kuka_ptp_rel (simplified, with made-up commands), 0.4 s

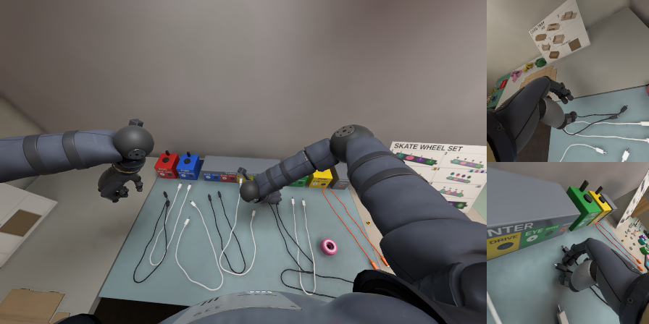R joints 80 17 -128 99 -123 87 -12, 452 -155 15, 5 2 -100, 34 -94 0, 26, tips 15 26 124, 24 67 125, 7 67 125, -10 40 66, -21 39 60. L joints 99 51 -107 122 -100 114 -10, 420 300 244, 5 1 -100, 17 -99 0, 24, tips 15 -27 124, 23 -66 125, 6 -67 125, -10 -40 66, -21 -39 60. Torso joints 773. Base. Head -7 50. Camera 127 -9 681, 64 -8 -77, -12 -99 0

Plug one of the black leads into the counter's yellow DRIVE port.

R: GRIP(15.8)
R: SET_thumb({thumb_x -0.6, thumb_y 4.7, thumb_z -0.3})
R: SET_index({index_x -0.2, index_y -7.6, index_z 0.2})
R: SET_middle({middle_x -0.1, middle_y -5.9, middle_z -0.3})
L: GRIP(24.6)
